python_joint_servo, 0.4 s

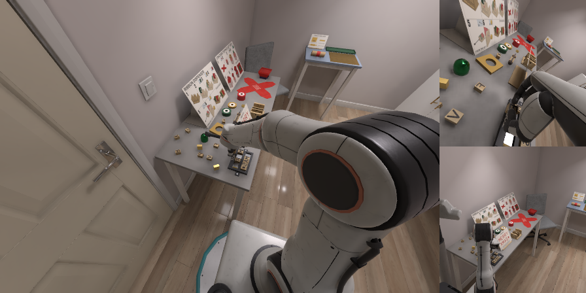R joints -38 11 125 -68 31 86, 526 281 64, 1 3 -100, 100 -7 0, 6, tips 25 47 154, 25 85 156, 9 64 89, -15 61 79, -31 59 73. Torso joints 460. Base. Camera 13 182 721, 60 21 -77, 33 -95 0
arm.servo_j([-0.667, 0.188, 2.179, -1.184, 0.537, 1.498])
arm.gripper.move(0.006)
arm.move_thumb(0.025, 0.047, 0.154)
arm.move_index(0.025, 0.085, 0.156)
arm.move_middle(0.009, 0.064, 0.089)
arm.move_ring(-0.015, 0.061, 0.079)
arm.move_little(-0.031, 0.059, 0.073)
torso.move(0.460)
base.move(0.000, 0.000, 0.000)

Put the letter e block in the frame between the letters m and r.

arm.servo_j([-0.589, 0.185, 2.227, -1.258, 0.473, 1.555])
arm.gripper.move(0.000)
arm.move_thumb(0.026, 0.054, 0.151)
arm.move_index(0.026, 0.078, 0.153)
arm.move_ring(-0.014, 0.061, 0.079)
